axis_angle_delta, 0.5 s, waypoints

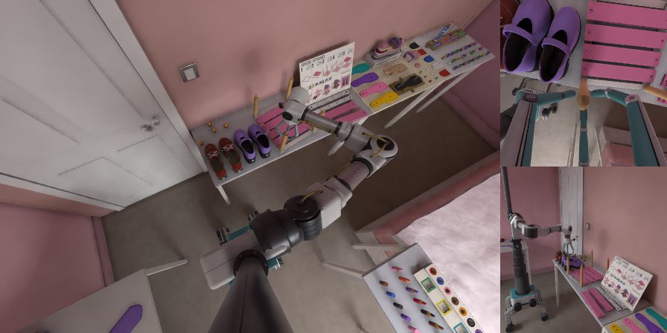R 451 -462 206, 0 0 -100, -30 -96 0, 37, tips 0 -25 199, 21 12 199, -22 13 199. Base. Camera 31 -36 1171, 32 -15 -93, -44 -90 0

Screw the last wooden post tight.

position: 0.0 0.0 0.0; rotation: 0.00 0.00 1.00 69.4; gripper: 4.1; thumb: 0.0 -0.2 0.1; index: 0.1 0.1 0.0; middle: -0.1 0.0 0.0
base: 0.0 0.0 0.0
